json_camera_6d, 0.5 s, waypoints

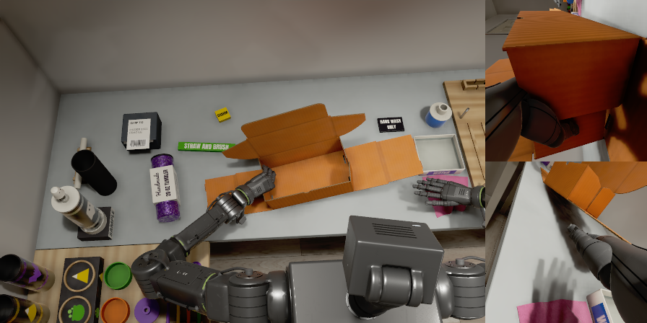R 600 128 1318, -13 34 93, -90 -44 3, 24, tips 46 87 62, 22 119 83, 4 129 86, -15 122 82, -33 101 74. L 79 44 1380, 17 -47 87, -92 23 30, 0, tips 13 -31 104, 18 -41 105, 3 -41 104, -12 -39 103, -24 -40 91. Base. Camera 2113, -5 -42 -91
{"right": {"position": [0.600, 0.128, 1.318], "rotation": [-0.422, 0.830, -0.365, -0.897, -0.441, 0.035], "gripper": 0.024, "thumb": [0.046, 0.087, 0.062], "index": [0.022, 0.119, 0.083], "middle": [0.004, 0.129, 0.086], "ring": [-0.015, 0.122, 0.082], "little": [-0.033, 0.101, 0.074]}, "left": {"position": [0.079, 0.044, 1.380], "rotation": [0.344, 0.852, 0.395, -0.924, 0.232, 0.305], "gripper": 0.000, "thumb": [0.013, -0.031, 0.104], "index": [0.018, -0.041, 0.105], "middle": [0.003, -0.041, 0.104], "ring": [-0.012, -0.039, 0.103], "little": [-0.024, -0.040, 0.091]}, "base": [0.000, 0.000, 0.000]}

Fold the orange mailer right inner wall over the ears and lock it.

{"right": {"position": [0.575, 0.065, 1.367], "rotation": [-0.365, 0.855, -0.369, -0.922, -0.387, 0.017], "gripper": 0.025, "thumb": [0.047, 0.087, 0.063], "index": [0.022, 0.121, 0.082], "middle": [0.004, 0.129, 0.086], "ring": [-0.015, 0.122, 0.082], "little": [-0.033, 0.103, 0.072]}, "left": {"position": [0.093, 0.043, 1.384], "rotation": [0.100, 0.885, 0.455, -0.995, 0.099, 0.027], "gripper": 0.000, "thumb": [0.017, -0.060, 0.088], "index": [0.015, -0.023, 0.095], "middle": [0.004, -0.036, 0.101], "ring": [-0.009, -0.032, 0.098], "little": [-0.023, -0.039, 0.091]}, "base": [0.000, 0.000, 0.000]}
